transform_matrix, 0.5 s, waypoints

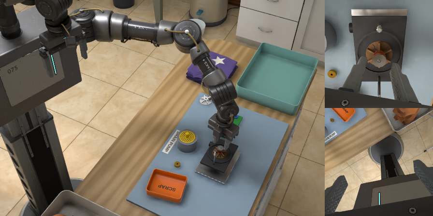R 314 38 1473, 0 0 -100, 0 -100 0, 110. L 591 472 983, 0 0 -100, 100 9 0, 40. Base. Camera 1213 -418 2281, -51 47 -72, 69 73 -1
right matrix: 1.000 0.000 -0.001 0.314 0.000 -1.000 0.000 0.038 -0.001 0.000 -1.000 1.473; gripper: 0.110
left matrix: -0.089 0.996 -0.001 0.591 0.996 0.089 0.002 0.472 0.002 -0.001 -1.000 0.983; gripper: 0.040
base: 0.000 0.000 0.000

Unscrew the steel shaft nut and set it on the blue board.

right matrix: 1.000 0.000 -0.002 0.314 0.000 -1.000 0.000 0.038 -0.002 0.000 -1.000 1.473
left matrix: -0.089 0.996 -0.002 0.592 0.996 0.089 0.002 0.472 0.003 -0.001 -1.000 0.955
